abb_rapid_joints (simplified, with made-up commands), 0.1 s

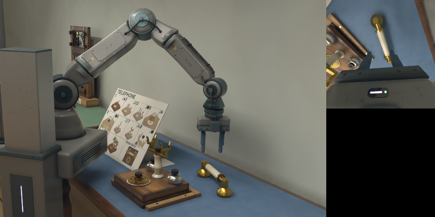R joints 57 46 -31 95 30 48 60, 171 -536 141, 0 1 -100, 32 -95 -1, 52. Torso joints 565. Base. Camera -1191 -728 606, 94 26 -23, 27 -96 2
MoveAbsJ [56.7,46.0,-31.2,95.1,30.2,48.0,60.3], v10, fine, tool0;
g_MoveTo 52.2;
Set_torso [565.4];
Set_base [0.0,0.0,0.0];

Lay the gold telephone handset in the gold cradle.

MoveAbsJ [60.0,49.7,-26.5,92.1,29.1,45.2,49.2], v300, fine, tool0;
Set_base [-0.1,0.0,0.0];
